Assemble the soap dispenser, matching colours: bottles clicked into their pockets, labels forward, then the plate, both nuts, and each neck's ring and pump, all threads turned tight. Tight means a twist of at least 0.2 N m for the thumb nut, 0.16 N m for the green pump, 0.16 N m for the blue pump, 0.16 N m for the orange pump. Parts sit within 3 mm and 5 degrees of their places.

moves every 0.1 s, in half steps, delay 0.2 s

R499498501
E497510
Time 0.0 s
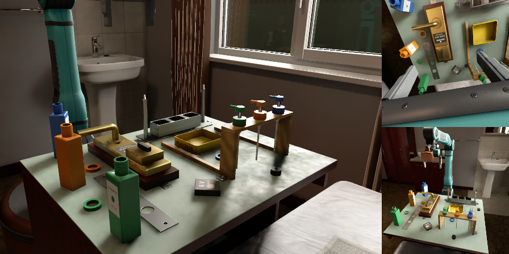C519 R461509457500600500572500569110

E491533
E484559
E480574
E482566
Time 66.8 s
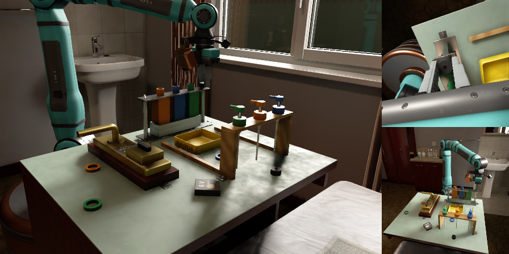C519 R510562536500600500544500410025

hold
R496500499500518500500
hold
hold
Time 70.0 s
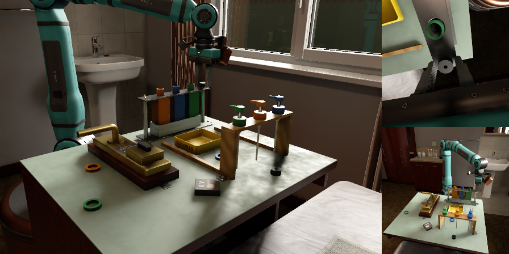C519 R510562535500600500420500561035

R498498501500360500500
R498498500500360500500
R498498500500360500500
R498496500500360500500
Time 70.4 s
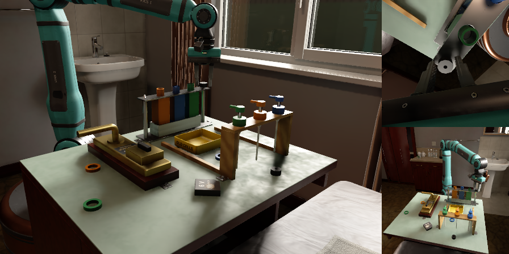C519 R510562535500600500401500483035

R498496499500360500500
R497496501500384500500
R499498501500428500500
R498498501
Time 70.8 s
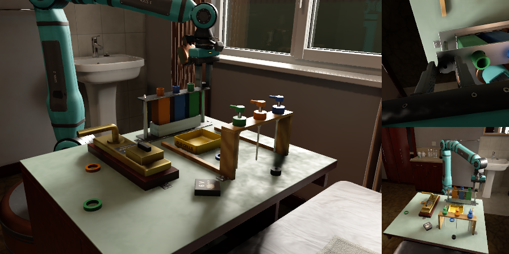C519 R510562535500600500443500418035

hold
R497498499500498500465
hold
hold
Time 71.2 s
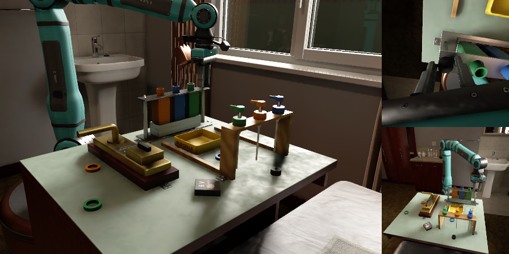C519 R510562535500600500455500411027

hold
R498498501500524500500
R498498501500568500500
R498498501500610500500
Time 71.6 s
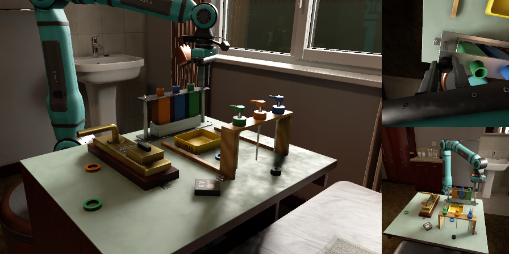C519 R510562535500600500453500412025

R497498499500632500500
R497498500500638500500
R497498501500640500500
R497498501500640500500
